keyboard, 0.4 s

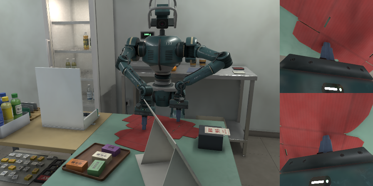R 19 543 1251, -6 99 -16, -97 -2 23, 0. L 229 543 1366, -5 99 -16, -97 -1 25, 0. Base. Camera 559, 0 26 96, 100 1 0

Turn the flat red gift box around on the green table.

L> r24 s14
